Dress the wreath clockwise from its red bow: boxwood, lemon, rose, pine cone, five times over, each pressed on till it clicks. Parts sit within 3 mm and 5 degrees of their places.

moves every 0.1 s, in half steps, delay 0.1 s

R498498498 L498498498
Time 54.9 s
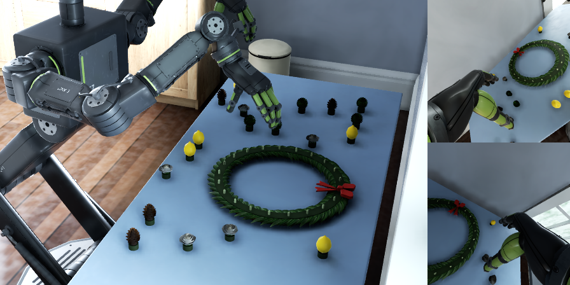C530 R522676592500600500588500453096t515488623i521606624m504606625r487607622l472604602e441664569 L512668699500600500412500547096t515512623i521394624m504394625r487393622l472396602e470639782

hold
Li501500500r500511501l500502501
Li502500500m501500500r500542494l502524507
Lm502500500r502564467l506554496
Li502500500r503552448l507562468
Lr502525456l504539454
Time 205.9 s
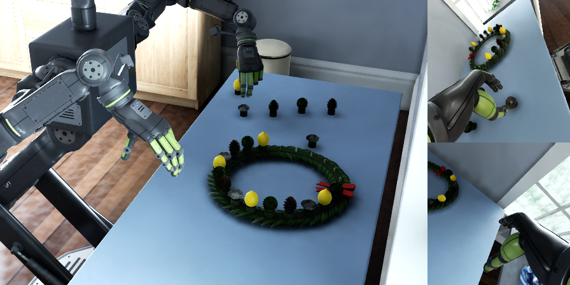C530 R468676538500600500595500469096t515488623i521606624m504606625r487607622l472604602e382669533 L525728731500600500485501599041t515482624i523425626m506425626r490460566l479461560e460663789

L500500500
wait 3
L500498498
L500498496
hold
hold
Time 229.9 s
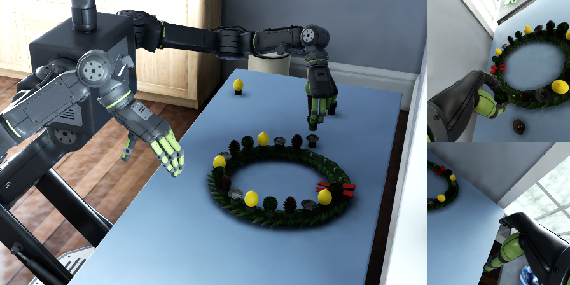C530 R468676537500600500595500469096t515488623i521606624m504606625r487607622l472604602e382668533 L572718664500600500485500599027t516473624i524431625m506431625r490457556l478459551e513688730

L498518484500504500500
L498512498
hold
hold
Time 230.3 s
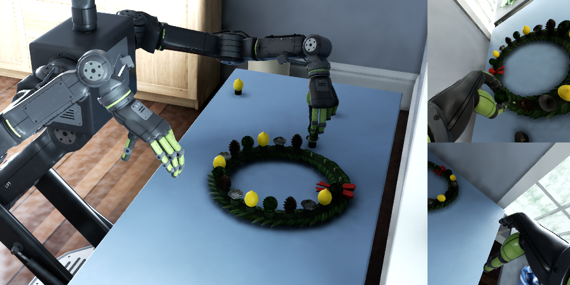C530 R468676538500600500595500469096t515488623i521606624m504606625r487607622l472604602e382668533 L572722659500600500488500599027t516473624i524431625m506431625r490457556l478459551e513690725

hold
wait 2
L500498504
hold
hold
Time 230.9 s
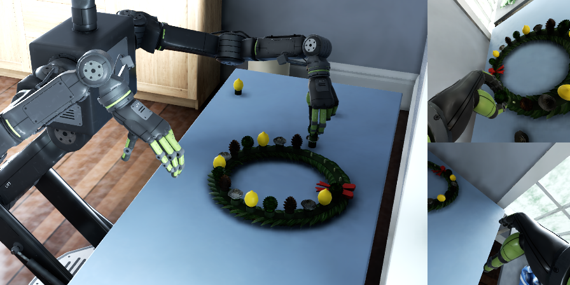C530 R468676538500600500595500469096t515488623i521606624m504606625r487607622l472604602e382668533 L572722659500600500488500599027t516473624i524431625m506431625r490457556l478459551e513690725

hold
L498516502
L500534502
L500540502
L500534502
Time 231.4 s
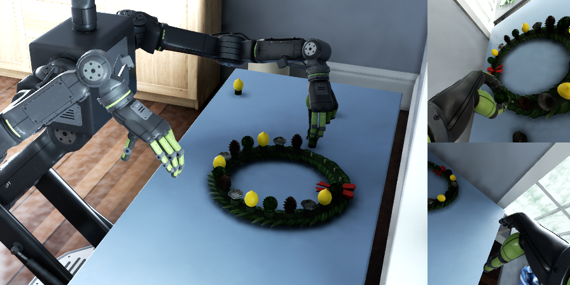C530 R468676538500600500595500469096t515488623i521606624m504606625r487607622l472604602e382668533 L572726659500600500488500599027t516473624i524431625m506431625r490457556l478459551e513692725

L500526502
L498520502
L498516502
L500514502
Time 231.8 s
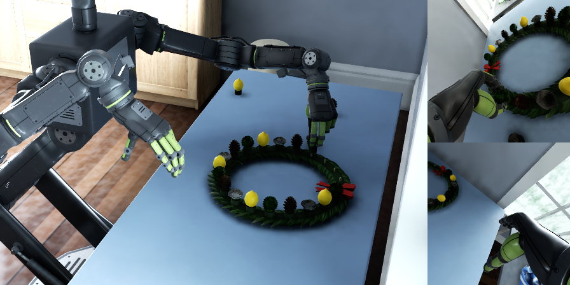C530 R468676538500600500595500469096t515488623i521606624m504606625r487607622l472604602e382668533 L572733659500600500489500599027t516473624i524431625m506431625r490457556l478459551e512695725

hold
hold
hold
L498510502t503470489i498516496m499515494
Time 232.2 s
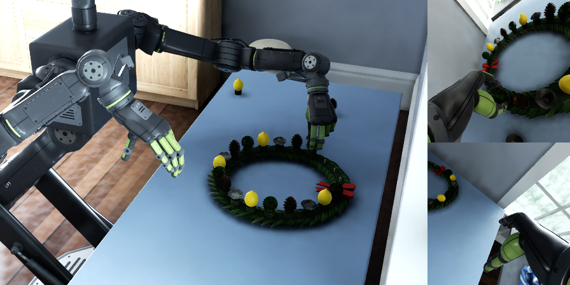C530 R468676538500600500595500469096t515488623i521606624m504606625r487607622l472604602e382668533 L572735659500600500489500599027t516473624i524431625m506431625r490457556l478459551e512696725

L498520502
L500524502
L500528502
L500530502t503468488m500514495
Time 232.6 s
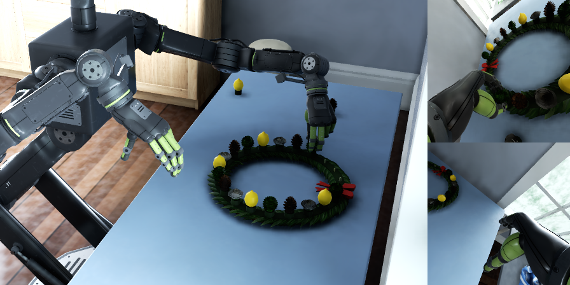C530 R468676538500600500595500469096t515488623i521606624m504606625r487607622l472604602e382668533 L572736659501600500489501599027t516474624i524432625m505432624r490457556l478459551e511696725

hold
hold
L502514502t501483496i499508498m500507498e500498504
L502500502t500501500i500501500m500501500
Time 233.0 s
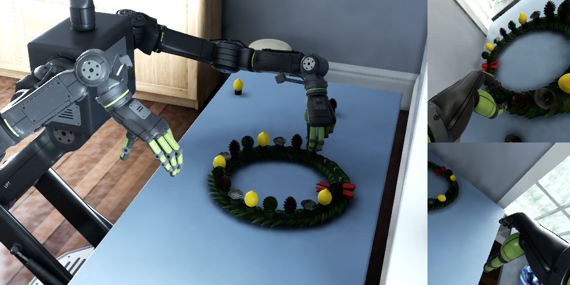C530 R467676538500600500595500469096t515488623i521606624m504606625r487607622l472604602e382668533 L572736659501600500489501599027t516474624i524432625m506432624r490457556l478459551e511697725

L500498502t500502500i500498500m500498500
L500498502t500504500i500496500m500496500
L500490504t499505500i499493500m500493500r500501502l500501501
L498476502t499506500i499493500r500503503l501503503
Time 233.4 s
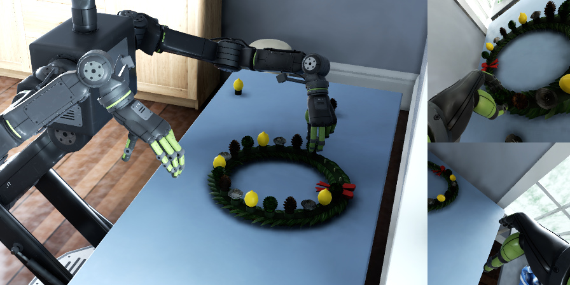C530 R468676537500600500595500469096t515488623i521606624m504606625r487607622l472604602e382669533 L572736659500600501489499599034t516478624i524429625m506429624r490457556l478459551e512695725

L496458502t499503500i499496500m500498501r500502506l500502505
L494444508i500499500m501500501r500501504
L486438532500496500500i500501500r500500503l500500502
L476440558500492500500r500500502l501499503
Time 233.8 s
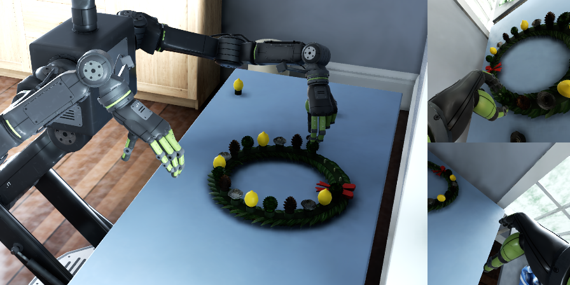C530 R468676537500600500595500469096t515488623i521606624m504606625r487607622l472604602e382669533 L571726660500600500488500599042t515482624i524424625m506425625r490459561l478461556e512692726

L461460590500490500500r500500502
L451480610498490500500r500500502
L449492618500490502500r500500502l500500502
L449498618500490502500r500500502e437492610
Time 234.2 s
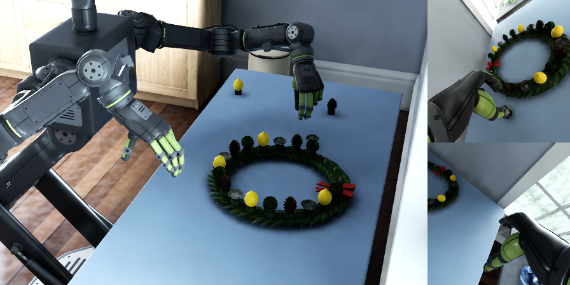C530 R468676538500600500595500469096t515488623i521606624m504606625r487607622l472604602e382669533 L563718680501600500481501598042t515482624i524425625m507425625r490459563l479460558e507692745

L449500618500490502500r500500502
L449500618500490502500l500501500
L447502616500490502500
L447500616500490500500
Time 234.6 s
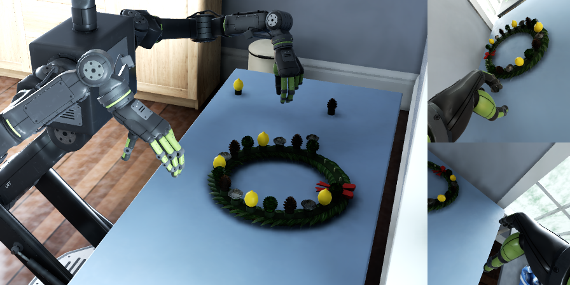C530 R468676538500600500595500469096t515488623i521606624m504606625r487607622l472604602e382669533 L551718706500600500473500596042t515482624i524425625m507425625r490460566l478461559e491689769

L449500616500492500500
L449500616500492502500
L451498614500490502500
L451498614500490500500e412394529
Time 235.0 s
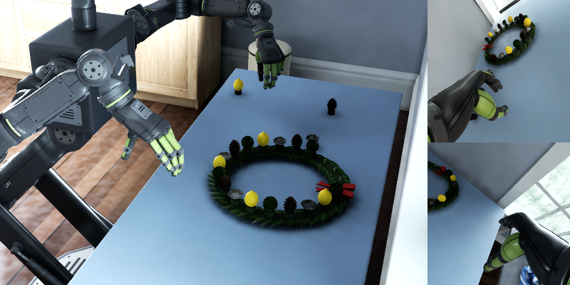C530 R468676538500600500595500469096t515488623i521606624m504606625r487607622l472604602e382669533 L540719732500600500466500594042t515482624i524425625m507425625r490460566l478461559e470675786

L451502614498490500500e420412515
L451504614498488500500
L455510606500490502500
L461516592500490502500
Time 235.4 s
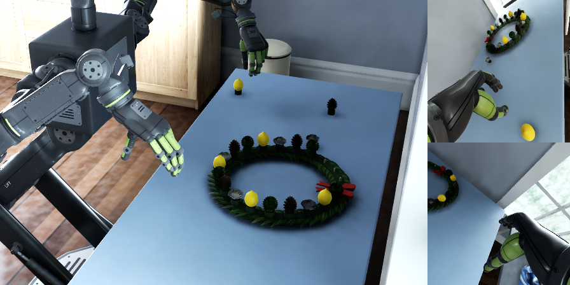C530 R468676538500600500595500469096t515488623i521606624m504606625r487607622l472604602e382668533 L529719757501600500458501591042t515482624i524425625m507425625r490460566l478461559e452655790

L471526572500490500500
L480532552500492500500
L488530528502496502500
L496524512502496502500
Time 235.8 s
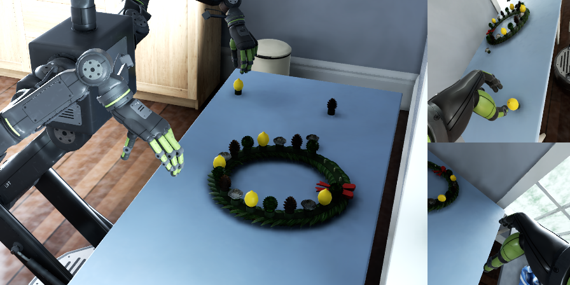C530 R468676538500600500595500469096t515488623i521606624m504606625r487607622l472604602e382668533 L522725772500600499452501588042t515482624i524425625m507425625r490460566l478461559e445652790

L498514502
hold
hold
hold
hold
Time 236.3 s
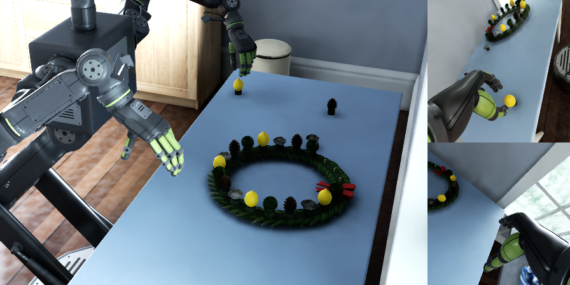C530 R468676538500600500595500469096t515488623i521606624m504606625r487607622l472604602e382668533 L522728773500600500451500587042t515482624i524425625m507425625r490460566l478461559e445652790

L502498498
L504498496
hold
L502500496
hold
